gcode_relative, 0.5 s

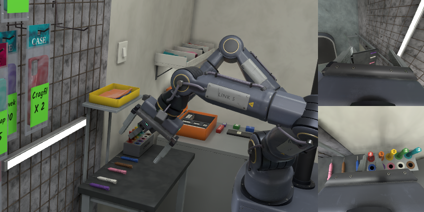R 652 -110 90, 69 5 -72, 7 -100 0, 21. L 373 432 290, 50 -2 -87, 86 7 50, 110. Base. Camera -66 1416 713, 36 -89 -28, -91 -40 10

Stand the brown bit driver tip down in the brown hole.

T1 G91 G1 X-18.2 Y-1.0 Z18.3
